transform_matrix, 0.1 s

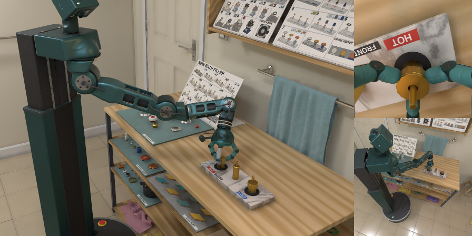R 578 248 51, 0 0 -100, -17 99 0, 34, tips 0 -26 136, 22 13 136, -21 12 135. Base. Camera 1064 -1053 899, -43 80 -42, 88 48 1
matrix: -0.985 -0.171 0.004 0.578 -0.171 0.985 0.000 0.248 -0.004 -0.001 -1.000 0.051; gripper: 0.034; thumb: 0.000 -0.026 0.136; index: 0.022 0.013 0.136; middle: -0.021 0.012 0.135
base: 0.000 0.000 0.000

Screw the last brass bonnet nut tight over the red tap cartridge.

matrix: -0.970 -0.243 -0.001 0.577 -0.243 0.970 0.002 0.249 0.000 0.002 -1.000 0.052; thumb: 0.000 -0.027 0.136; index: 0.023 0.013 0.136; middle: -0.022 0.012 0.135
